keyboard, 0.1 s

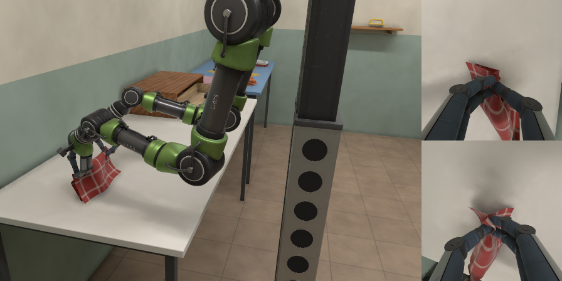R -377 544 1238, -17 98 -3, 97 17 14, 0, tips 0 -8 146, 12 6 147, -12 5 147. L -422 549 1057, -20 97 13, -79 -24 56, 0, tips 0 10 145, 12 -2 145, -12 -2 147. Base. Camera 642, 1 37 93, 100 -3 0

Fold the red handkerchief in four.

R> d2 r6 l2 L> r4
